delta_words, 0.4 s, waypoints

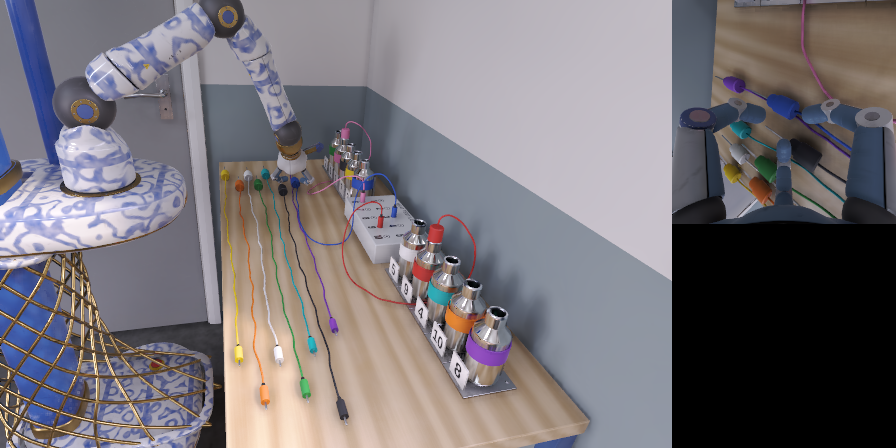R -103 513 1277, 3 76 65, -5 65 -76, 44, tips 0 -30 133, 26 15 132, -26 15 133. Base. Camera 559, 3 47 88, 100 -6 0

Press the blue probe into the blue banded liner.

R right 2 down 12 away 12 ccw 2 open 1t500500500i500500500m500500500 B500500500
